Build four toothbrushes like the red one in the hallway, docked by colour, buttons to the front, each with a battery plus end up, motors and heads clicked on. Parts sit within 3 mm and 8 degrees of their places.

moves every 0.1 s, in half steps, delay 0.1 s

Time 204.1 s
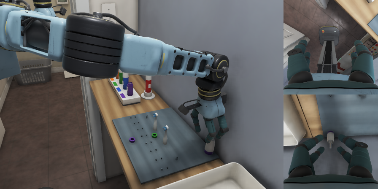C529 R551603369516598505468500595035t519474631i519526631m481525631r481474631e479525329 L411555442500600500583500444112t519566631i519434631m481434631r481566631e357511495

R496544498
R496528500
R496512500
hold
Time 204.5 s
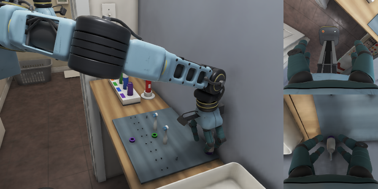C529 R551610369516599505468501595035t519474631i519526631m481525631r481474631e480526331 L411555442500600500583500444112t519566631i519434631m481434631r481566631e357511495

hold
hold
Rm500491500r500507500
Rm500483497r500516497
Rm500480494r500520494
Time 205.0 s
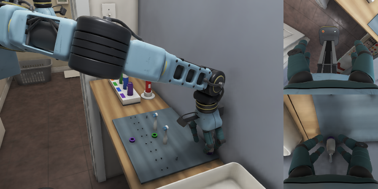C529 R551610369517598505468501595035t519474631i519526631m481522631r481477631e480526331 L411555442500600500583500444112t519566631i519434631m481434631r481566631e357511495

Rm500481492r500520492
Rm500481492r500519492
Rm500481492r500519492
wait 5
R496496500
hold
hold
hold
R489482515500496502500
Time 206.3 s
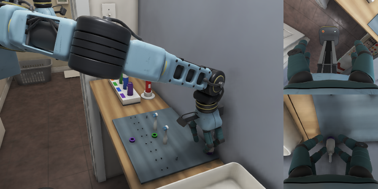C529 R551610369517598505468501595035t519474631i519526631m481516630r481483630e480526331 L411555442500600500583500444112t519566631i519434631m481434631r481566631e357511495

R475466532498492504500
R457458563498486506500
R439460587495480508500
R425466606495476508500
